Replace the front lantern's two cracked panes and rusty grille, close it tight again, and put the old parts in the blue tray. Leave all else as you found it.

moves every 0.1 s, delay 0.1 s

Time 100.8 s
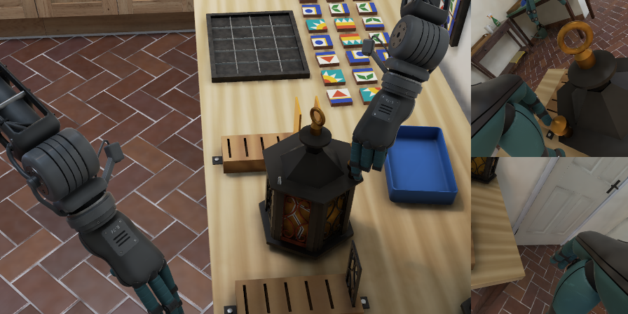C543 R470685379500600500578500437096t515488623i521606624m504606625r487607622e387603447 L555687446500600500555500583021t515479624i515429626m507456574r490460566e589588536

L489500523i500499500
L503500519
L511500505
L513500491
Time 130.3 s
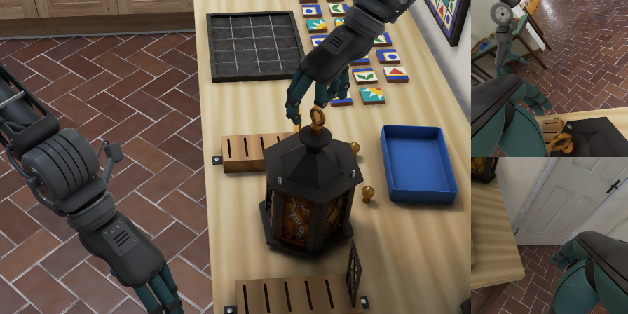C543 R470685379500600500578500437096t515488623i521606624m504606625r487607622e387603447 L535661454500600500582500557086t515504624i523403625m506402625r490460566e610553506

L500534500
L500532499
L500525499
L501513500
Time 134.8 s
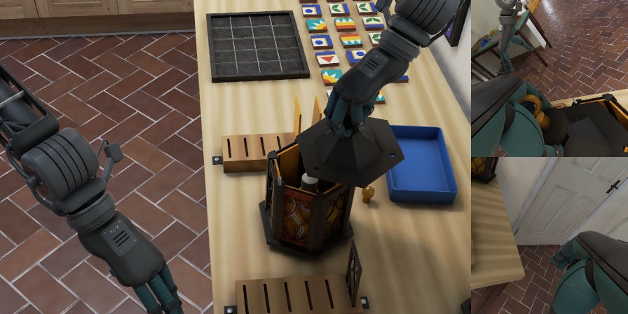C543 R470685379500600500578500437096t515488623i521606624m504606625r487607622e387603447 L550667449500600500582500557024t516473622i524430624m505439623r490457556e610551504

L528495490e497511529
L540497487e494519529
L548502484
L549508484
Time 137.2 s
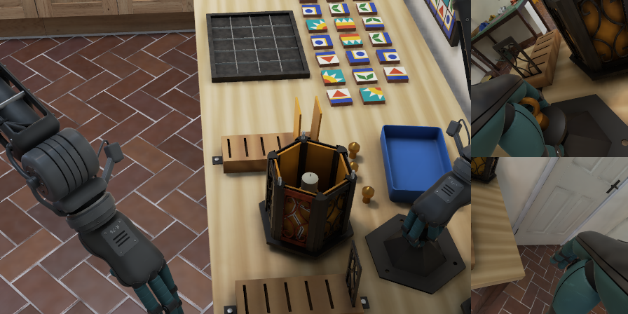C543 R470685379500600500578500437096t515488623i521606624m504606625r487607622e387603447 L587722437499600499582501557023t516473622i523431624m506439623r490457556e584601491

L501500499
hold
hold
Lt503473490i497520494m500507498
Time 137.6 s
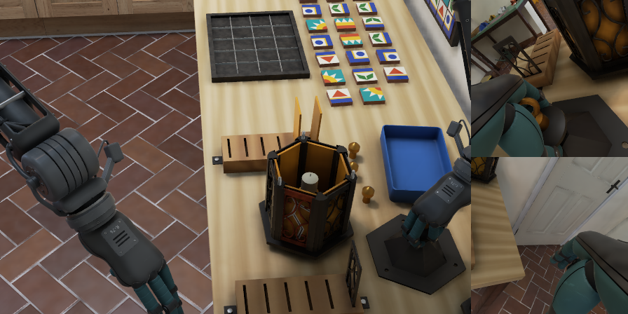C543 R470685379500600500578500437096t515488623i521606624m504606625r487607622e387603447 L587722437499600499582501557023t514473622i524432624m506439623r490457556e583602491

L500503500t501489497i499508498m500503499
Lt500501500i500499500m500499500
L500501500t500502500i500497500m500496500
Lt500503500i500495500m500494501
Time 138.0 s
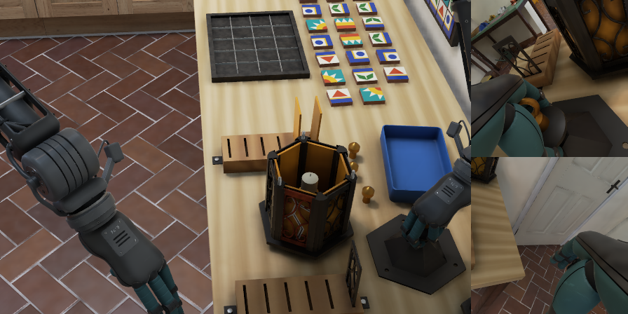C543 R470685379500600500578500437096t515488623i521606624m504606625r487607622e387603447 L587722436499600499582501557026t514476622i524431624m506439622r490457556e583602490

L500502500t501515501i500483501m500476502r500501504
L500501500t501525501i499475501m500466502r500501505
L500499500t501517501i499485501m500478501r500501505
L501493501i499496500m500493500r500501505
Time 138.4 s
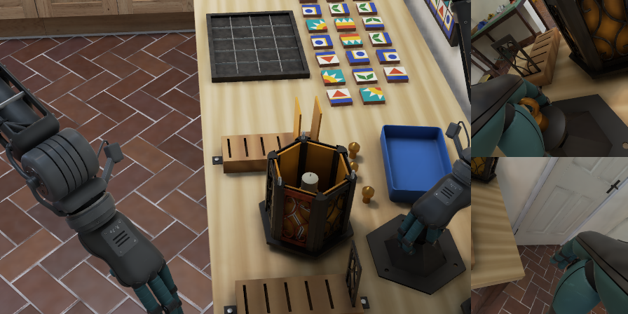C543 R470685379500600500578500437096t515488623i521606624m504606625r487607622e387603447 L587723436500600500582500557074t515497624i524408625m506408625r490458561e583602490

L501484500r500501505
L502470500r500501504
L501459500
L500453501
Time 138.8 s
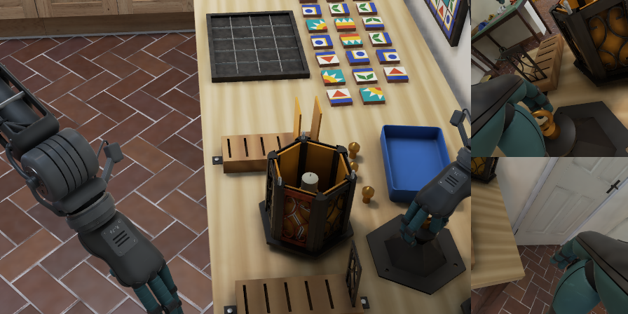C543 R470685379500600500578500437096t515488623i521606624m504606625r487607622e387603447 L588711436500600500582500558072t515497624i523410625m506410625r490460566e593592499

L499455501e525465520
L499466500e517473512
L499479499
L499490500
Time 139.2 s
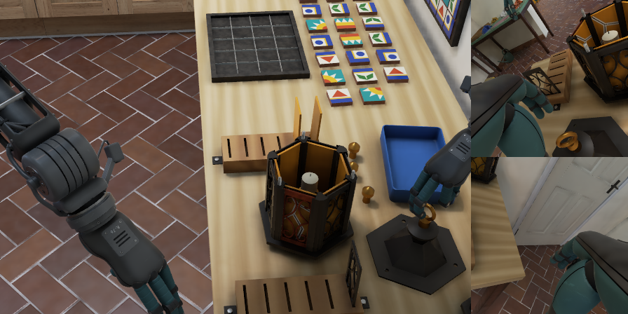C543 R470685379500600500578500437096t515488623i521606624m504606625r487607622e387603447 L587697437500600500582500558072t515497624i523410625m506410625r490460566e600582505

hold
hold
hold
L499495500500494500500t500492500i500507500m500506500
L497490501500488500500t500485500i500513500m500512500
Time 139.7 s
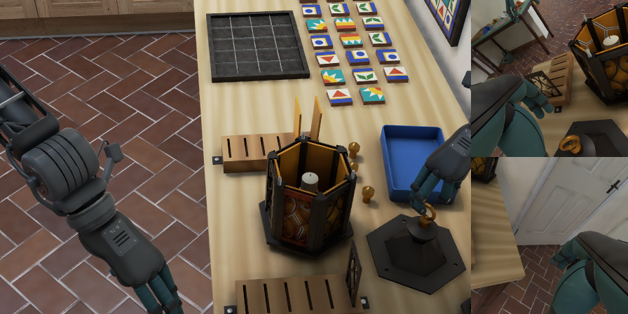C543 R470685379500600500578500437096t515488623i521606624m504606625r487607622e387603447 L587695437500600500582500558072t515497624i523410625m506410625r490460566e601580506

L494487502500485500500i500513500m500512500
L489487502500482500500t500488500i500512500m500512500
L486489503499481501500t500490500i500512500m500512500e506484511
L484491504499481501500t500491500i500511500m500511500e507482503
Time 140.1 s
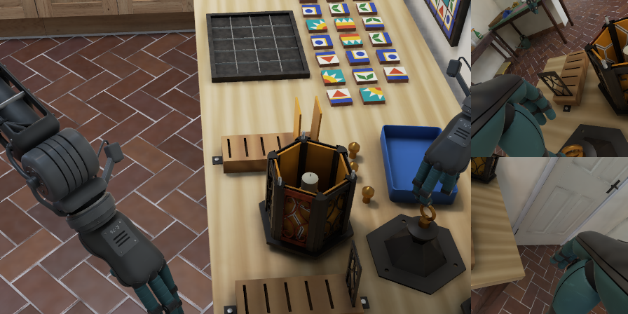C543 R470685379500600500578500437096t515488623i521606624m504606625r487607622e387603447 L584690437500600500564500576040t515481624i523426625m506425625r490460566e604573512

L483493503500481500500t500492500i500505500m500504500e508480493
L481495503500481500500t500499500i500504500m500504500
L481496503500481501500t500498500m500503500e508477469
L484497504500481500500t500498500e505482470
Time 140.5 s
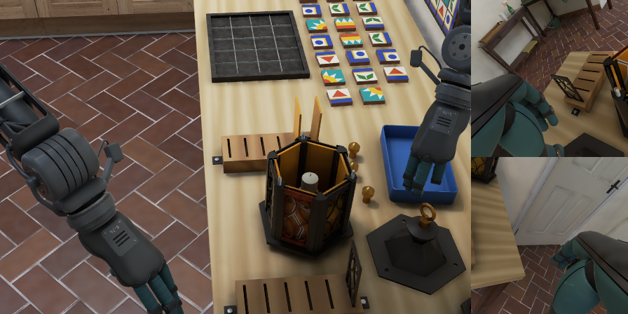C543 R470685379500600500578500437096t515488623i521606624m504606625r487607622e387603447 L576687438500600499540501592024t515474624i523435625m506433625r490460566e608564505

L484499506500481500500e501493479
L483499505500481500500t500492499i500505499m500504499r500500499e499501491
L482499505501481500500t500499500i501500500m501500500r500500501e498508502
L481500505501481500500t501491498i500504499m500504499r500500499e496516510
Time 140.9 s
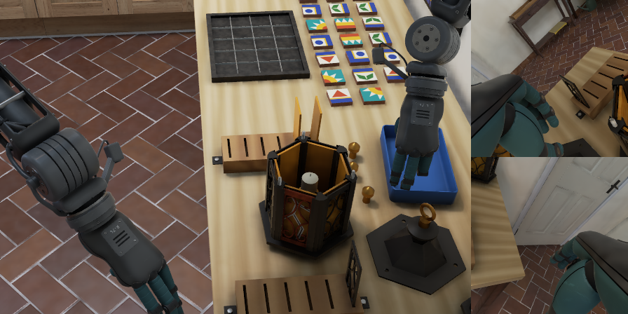C543 R470685379500600500578500437096t515488623i521606624m504606625r487607622e387603447 L570686440499600499516501599019t515470624i523437625m506436625r490460566e608562500

L481501505500481500500t500503501i500497501m500498501r500500501e494522516
L482501504500481500500e492525519
L482500504500481500500e490526519
L482500504499481500500i500499500e488527517
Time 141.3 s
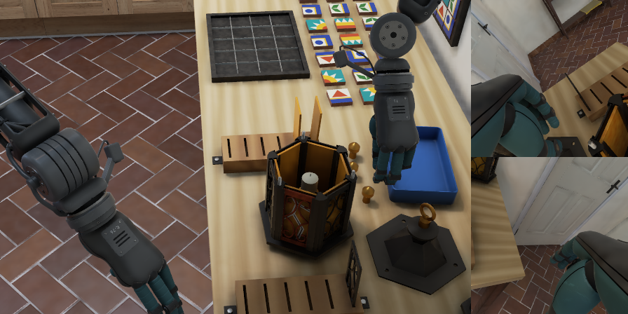C543 R470685379500600500578500437096t515488623i521606624m504606625r487607622e387603447 L562686442500600500487500599017t515469624i524437626m506436625r490460566e606570505

L482501504499481500500e487527513
L482501503500481500500e487525504
L482500503500480500500e488522497
L482500503500481500500e486523498
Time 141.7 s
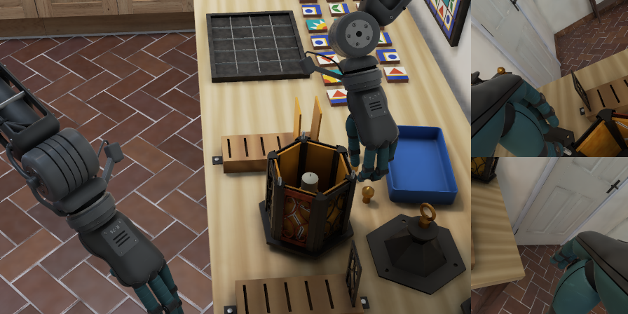C543 R470685379500600500578500437096t515488623i521606624m504606625r487607622e387603447 L553686444500600500456499590020t515471624i524436626m506435625r490460566e599584510

L482501504500481500500e482527505
L482501505500481500500e478529509
L481501505500481500500e477528508
L482501504500481500500e476527505
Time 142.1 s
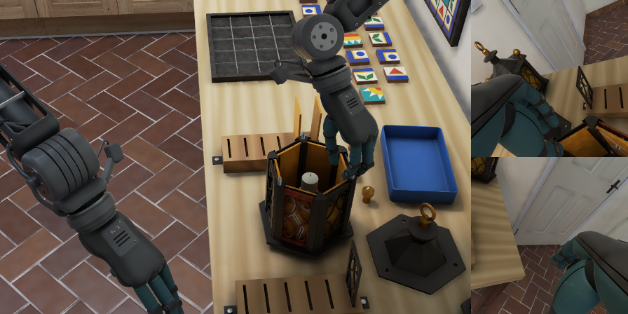C543 R470685379500600500578500437096t515488623i521606624m504606625r487607622e387603447 L546686446500600500435499576020t515471624i524436626m506435625r490460566e593592512

L482501503500481500500e475525503
L482501504500481500500e475524501
L482501504500481500500e472523503
L482501504500481500500e468524508
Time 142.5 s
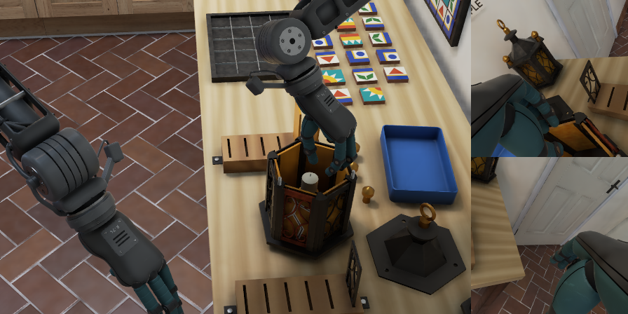C543 R470685379500600500578500437096t515488623i521606624m504606625r487607622e387603447 L537687447499600500414499551020t515471624i524436626m506435625r490460566e579606514

L481500504500481500500e463523512
L482501504500481500500e460522513
L482501504500481499500e457520513
L482501504500481499500e455518513
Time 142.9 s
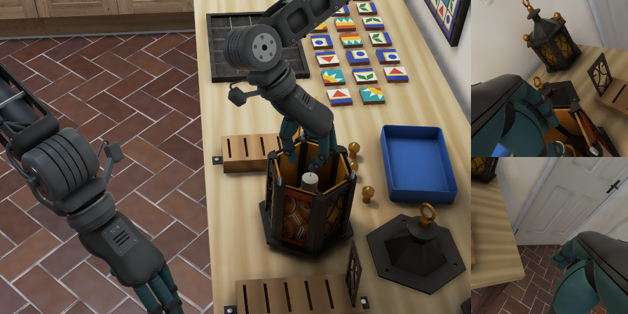C543 R470685379500600500578500437096t515488623i521606624m504606625r487607622e387603447 L529687449499600500403499524020t515471624i524436626m506435625r490460566e562615519

L482501504500481500500e454514512
L483501504500481500500e454511511
L484500504499483500500e458508509
L487500504500486500500e466505506
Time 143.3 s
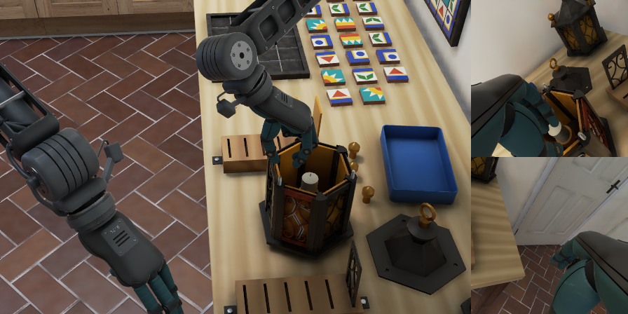C543 R470685379500600500578500437096t515488623i521606624m504606625r487607622e387603447 L522687451499600500400499495020t515471624i524436626m506435625r490460566e543620524

L493500502500492500500e480502503
hold
hold
hold
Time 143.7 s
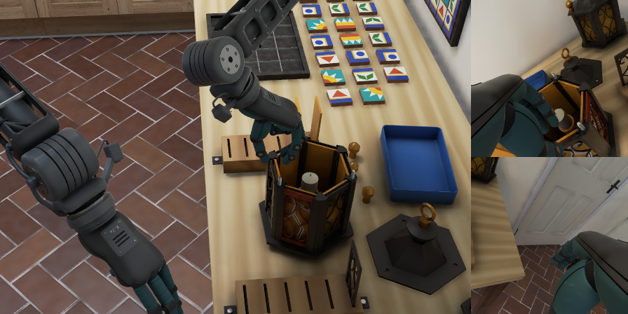C543 R470685379500600500578500437096t515488623i521606624m504606625r487607622e387603447 L519687451499600500401499485020t515471624i524436626m506435625r490460566e538621525

hold
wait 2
L501505500
L501510500e493500503
L501515500e486500505
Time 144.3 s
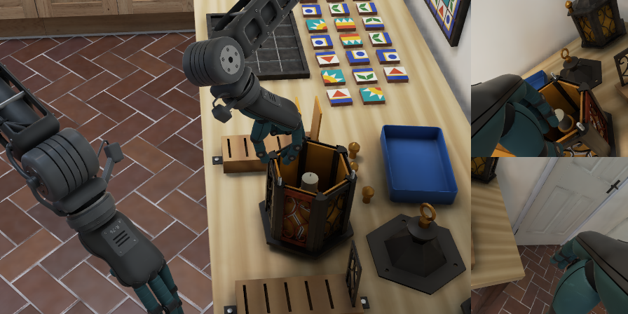C543 R470685379500600500578500437096t515488623i521606624m504606625r487607622e387603447 L519688451499600500401499486020t515471624i524436626m506435625r490460566e538621525

L500518501500501500500e484500505
L501519501e484500504
L501518501e484500503
L500515500e486500501
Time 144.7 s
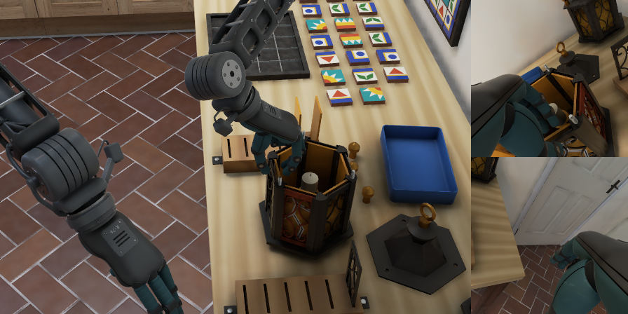C543 R470685379500600500578500437096t515488623i521606624m504606625r487607622e387603447 L520696452499600500401499487020t515471624i524436626m506435625r490460566e530621527

L499512500e489500500
L497507499
L494502499
L493500499
